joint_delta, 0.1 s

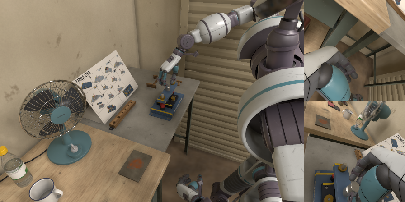R joints 56 96 -64 127 100 -35 -28, 454 -390 1030, 3 2 -100, 65 76 4, 28, tips 21 34 153, 34 82 154, 9 82 154. L joints -16 49 -37 127 35 -24 78, 220 25 778, -20 -90 -39, -87 -2 49, 40, tips 21 -27 153, 30 -88 155, 6 -88 154. Torso joints 550. Base. Camera 211 596 1695, 26 -74 -62, -95 -31 -4

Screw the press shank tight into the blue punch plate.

R513465512449634399274500t500500500i500499500m500500500 L501500500500501500500500t499500500 B500500500
